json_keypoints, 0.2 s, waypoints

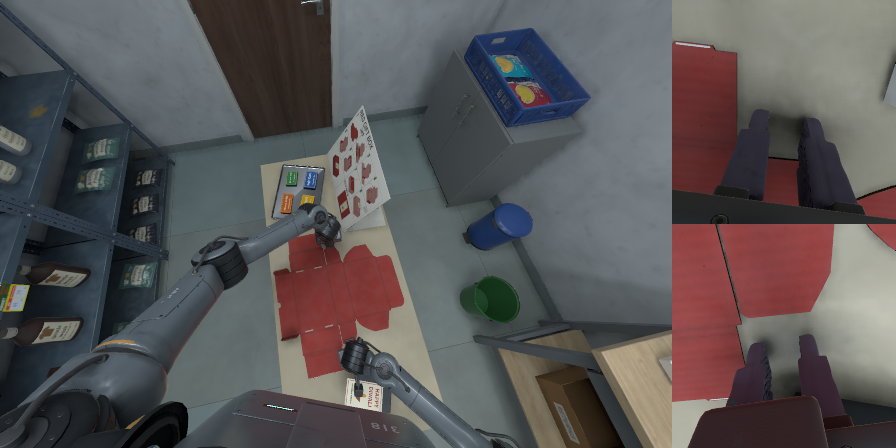R 90 -68 20, -10 -3 -99, 42 -91 -1, 24. L 483 79 21, 10 3 -99, 29 -96 0, 24. Base. Head 9 69. Camera 215 8 919, 36 5 -93, 15 -99 0
{"right": {"points": [101.2, -64.3, 139.7, 80.2, -48.5, 20.6, 98.9, -88.2, 20.1]}, "left": {"points": [470.5, 75.5, 139.9, 489.2, 58.3, 20.5, 476.2, 100.7, 20.6]}, "base": [0.0, 0.0, 0.000], "head": [0.150, 1.200]}

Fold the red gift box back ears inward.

{"right": {"points": [108.7, -61.3, 133.1, 87.7, -45.4, 14.0, 106.4, -85.2, 13.5]}, "left": {"points": [464.3, 74.8, 133.8, 482.9, 57.6, 14.4, 469.9, 100.0, 14.5]}, "base": [-0.3, -0.1, 0.000], "head": [0.149, 1.200]}
